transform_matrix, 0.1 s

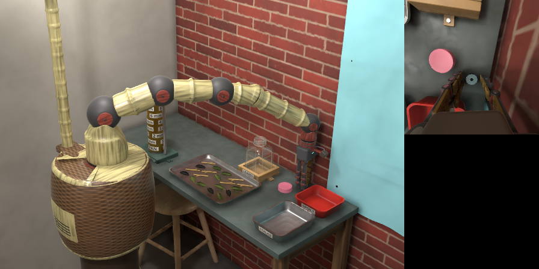R 739 -421 785, 0 0 -100, 99 11 0, 46. Base. Camera -989 -1632 2046, 61 65 -45, 73 -68 0
matrix: -0.110 0.994 -0.001 0.739 0.994 0.110 -0.004 -0.421 -0.004 -0.002 -1.000 0.785; gripper: 0.046
base: 0.000 0.000 0.000

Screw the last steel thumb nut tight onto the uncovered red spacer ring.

matrix: -0.111 0.994 -0.001 0.739 0.994 0.111 -0.005 -0.422 -0.005 -0.001 -1.000 0.786; gripper: 0.018
